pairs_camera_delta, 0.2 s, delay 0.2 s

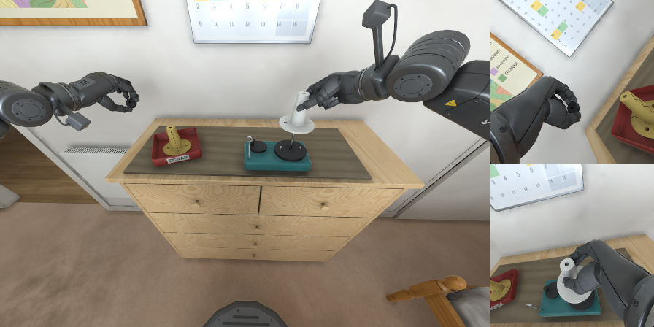R 152 -159 431, -70 30 64, 34 -65 68, 25, tips 15 26 124, 23 65 126, 6 66 125, -10 43 56, -22 42 51. L -349 -186 499, 10 6 99, -45 89 -1, 21, tips 15 -28 125, 21 -63 126, 4 -66 126, -13 -59 122, -28 -61 109. Base. Camera 398, 0 -72 -69

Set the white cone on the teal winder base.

R: position x=+1 y=+16 z=+14 rotation rx=-0.5 ry=+0.0 rz=+0.0 grip=-15 thumb thumb_x=+2 thumb_y=+21 thumb_z=-6 index index_x=-2 index_y=-11 index_z=-3 middle middle_x=+0 middle_y=-9 middle_z=-3 ring ring_x=+0 ring_y=+0 ring_z=+0 little little_x=+0 little_y=+0 little_z=+0 | L: position x=+0 y=+0 z=+0 grip=-15 thumb thumb_x=+1 thumb_y=-10 thumb_z=-2 index index_x=+0 index_y=+5 index_z=-1 middle middle_x=+0 middle_y=+5 middle_z=-2 ring ring_x=+0 ring_y=-1 ring_z=+0 | base forward=+0 left=+0 turn_left=+0.0
